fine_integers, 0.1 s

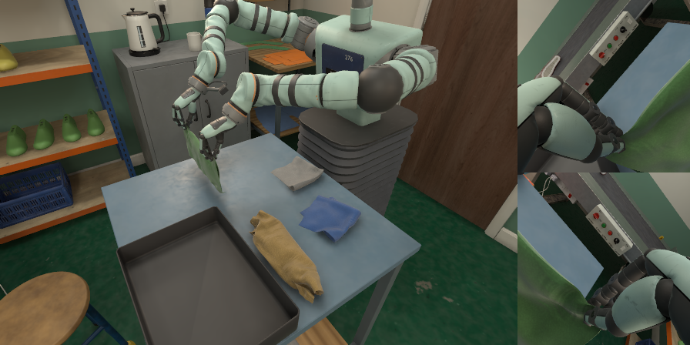R 632 -126 150, 13 0 -99, 99 7 13, 0, tips 12 31 105, 17 43 106, 1 41 105. L 631 76 150, 13 0 -99, -99 7 -13, 0, tips 13 -31 105, 18 -40 105, 7 -42 106. Base. Camera 854 686 576, -41 -68 -60, -85 52 -1
63180,-12551,14976,20698,22303,1276,0,1213,3146,10474,1705,4253,10556,142,4131,10539,63135,7551,15012,-20819,22268,-1373,0,1331,-3093,10516,1786,-3953,10465,706,-4169,10581,0,0,0

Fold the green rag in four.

63371,-12562,14219,20473,22059,1703,58,1613,5956,9150,1505,2353,9556,414,3273,10012,63324,7538,14254,-20590,22025,-1797,0,1619,-6018,9051,1518,-2266,9533,412,-3166,9960,11,9,-1
